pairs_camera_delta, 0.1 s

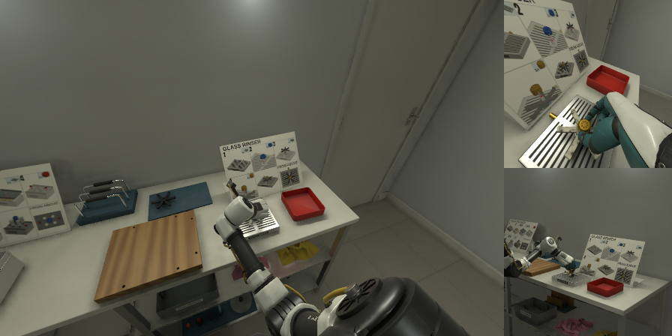R 3 190 806, -22 51 83, 86 -30 41, 11, tips 16 29 124, 15 65 125, 7 44 65, -10 41 58, -21 40 52. Base. Head -36 36. Camera 705, 0 -81 -59

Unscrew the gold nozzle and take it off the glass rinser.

position x=+0 y=-3 z=+0 rotation rx=-7.1 ry=-20.3 rz=-24.0 grip=-11 thumb thumb_x=+1 thumb_y=+18 thumb_z=-6 index index_x=+3 index_y=-19 index_z=-6 middle middle_x=+0 middle_y=+1 middle_z=-2 ring ring_x=+0 ring_y=+0 ring_z=+0 little little_x=+0 little_y=+1 little_z=-1 | base forward=+0 left=+0 turn_left=+0.0 | head pan=+0.1 tilt=+0.0
